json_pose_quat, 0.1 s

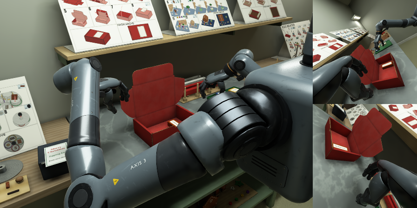R 565 -233 102, 19 -7 -98, 75 65 9, 53, tips 16 12 124, 27 81 125, 6 82 125, -13 40 67. L 556 233 203, 16 -32 -94, -39 85 -35, 45, tips 17 -16 124, 26 -78 125, 6 -78 125, -13 -40 67. Base. Camera -172 525 555, 77 -47 -42, -54 -84 -5
{"right": {"position": [0.565, -0.233, 0.102], "rotation": [0.100, 0.415, 0.904, 0.006], "gripper": 0.053, "thumb": [0.016, 0.012, 0.124], "index": [0.027, 0.081, 0.125], "middle": [0.006, 0.082, 0.125], "ring": [-0.013, 0.040, 0.067]}, "left": {"position": [0.556, 0.233, 0.203], "rotation": [0.043, -0.213, 0.960, -0.175], "gripper": 0.045, "thumb": [0.017, -0.016, 0.124], "index": [0.026, -0.078, 0.125], "middle": [0.006, -0.078, 0.125], "ring": [-0.013, -0.040, 0.067]}, "base": [0.000, 0.000, 0.000]}

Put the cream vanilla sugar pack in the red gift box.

{"right": {"position": [0.566, -0.295, 0.097], "rotation": [0.080, 0.516, 0.853, 0.002], "gripper": 0.054, "ring": [-0.013, 0.040, 0.066]}, "left": {"gripper": 0.046, "ring": [-0.013, -0.040, 0.066]}}
